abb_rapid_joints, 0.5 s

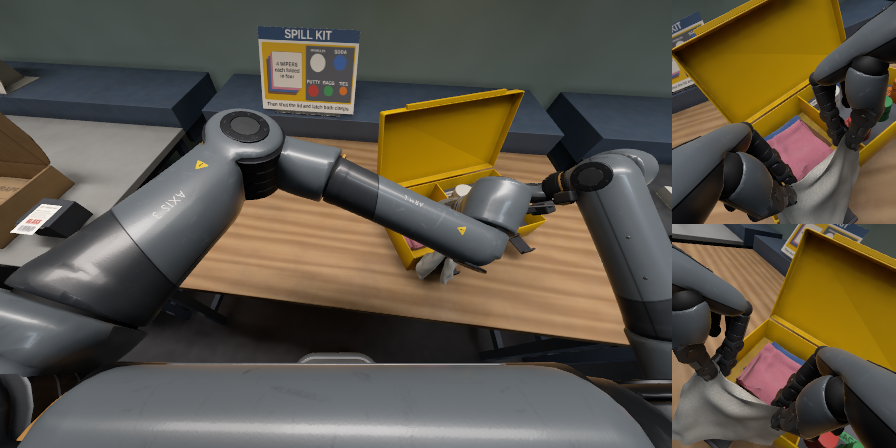R joints -7 53 18 122 76 -90 1, 439 -371 204, -26 16 -95, 90 39 -18, 0, tips 16 39 125, 24 54 126, 6 57 124, -14 43 56. L joints 94 3 -88 94 59 -80 129, 409 -278 204, -13 -23 -96, -98 -13 17, 0, tips 16 -39 124, 24 -53 126, 6 -52 123, -14 -43 56. Torso joints 711. Base. Head 0 55. Camera 122 0 655, 57 0 -82, 0 -100 0
T_ROB_R: MoveAbsJ [-6.6,52.5,17.6,121.7,76.2,-90.0,1.2], vmax, fine, tool0;
T_ROB_R: g_MoveTo 0.0;
T_ROB_R: Set_thumb [16.1,39.2,124.5];
T_ROB_R: Set_index [24.1,53.9,125.9];
T_ROB_R: Set_middle [5.6,57.2,123.7];
T_ROB_R: Set_ring [-13.5,42.6,56.0];
T_ROB_L: MoveAbsJ [94.1,3.1,-87.7,94.4,58.6,-79.9,128.7], vmax, fine, tool0;
T_ROB_L: g_MoveTo 0.0;
T_ROB_L: Set_thumb [16.5,-39.1,123.6];
T_ROB_L: Set_index [24.0,-53.5,125.8];
T_ROB_L: Set_middle [5.6,-52.5,122.9];
T_ROB_L: Set_ring [-13.5,-42.5,56.1];
Set_torso [711.4];
Set_base [0.0,0.0,0.0];
Set_head [0.1,55.1];

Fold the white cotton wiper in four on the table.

T_ROB_R: MoveAbsJ [3.9,55.1,6.6,113.3,73.6,-91.4,5.2], vmax, fine, tool0;
T_ROB_R: Set_thumb [18.6,60.0,116.6];
T_ROB_R: Set_index [23.0,40.5,120.8];
T_ROB_R: Set_middle [5.6,51.7,121.0];
T_ROB_R: Set_ring [-13.5,42.6,55.9];
T_ROB_L: MoveAbsJ [90.4,6.2,-87.0,89.8,62.1,-73.5,120.3], vmax, fine, tool0;
T_ROB_L: Set_thumb [18.4,-57.1,116.7];
T_ROB_L: Set_index [22.9,-40.6,120.9];
T_ROB_L: Set_middle [5.6,-47.9,120.7];
T_ROB_L: Set_ring [-13.4,-42.1,56.4];
Set_torso [708.9];
